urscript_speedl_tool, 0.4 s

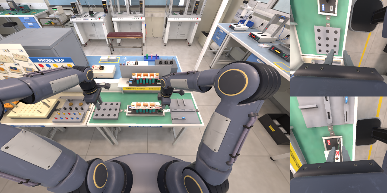R 121 583 407, -1 100 0, 0 0 -100, 20. L -272 510 367, 0 100 0, 0 0 -100, 30. Base. Head 0 50. Camera 696, 0 77 64, 100 0 0

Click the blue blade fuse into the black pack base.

speedl(in_tool([0.176, 0.046, 0.035, 0.00, 0.00, 0.00]), a=5) # right
rq_move(209) # right
speedl(in_tool([0.000, 0.000, 0.000, 0.00, 0.00, 0.00]), a=5) # left
rq_move(186) # left
set_base([0.000, 0.000, 0.000])
set_head([0.00, 0.00])
